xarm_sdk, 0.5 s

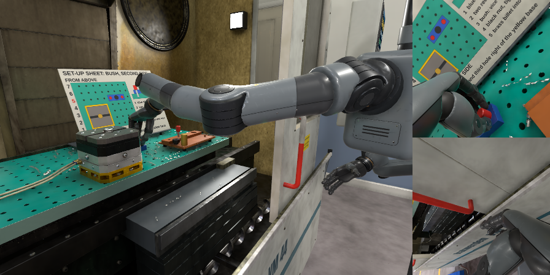R 214 -81 840, -37 92 -8, 78 27 -56, 96, tips 17 -13 122, 29 106 123, 6 107 125, -18 107 121. L 651 521 987, 5 22 -97, -94 -32 -12, 12, tips 17 -32 123, 25 -62 125, 6 -59 125, -14 -42 57. Base. Camera -202 789 1216, 81 -53 -25, -55 -83 -1
right.set_servo_cartesian([213.8, -80.5, 839.8, -97.8, -55.4, 28.5])
right.set_gripper_position(850)
right.move_thumb(16.9, -12.7, 121.9)
right.move_index(29.1, 106.1, 123.5)
right.move_middle(5.6, 107.1, 124.6)
right.move_ring(-18.0, 106.9, 121.0)
left.set_servo_cartesian([650.7, 521.2, 987.0, -173.0, 11.0, -69.9])
left.set_gripper_position(106)
left.move_thumb(17.4, -32.1, 123.4)
left.move_index(24.8, -61.8, 125.2)
left.move_middle(5.6, -59.4, 125.0)
left.move_ring(-13.5, -42.3, 56.7)
base.move(0.0, 0.0, 0.0)

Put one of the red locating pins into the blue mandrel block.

right.set_servo_cartesian([214.0, -80.4, 839.8, -98.0, -55.5, 28.6])
right.move_thumb(16.8, -12.7, 121.9)
right.move_index(29.1, 105.9, 123.5)
right.move_middle(5.6, 107.0, 124.6)
right.move_ring(-18.0, 106.8, 121.1)
left.set_servo_cartesian([650.8, 521.4, 985.9, -173.0, 11.0, -69.9])
left.set_gripper_position(230)
left.move_thumb(17.2, -25.3, 123.4)
left.move_index(25.0, -67.7, 125.0)
left.move_middle(5.6, -67.8, 124.9)
left.move_ring(-13.5, -40.2, 62.7)
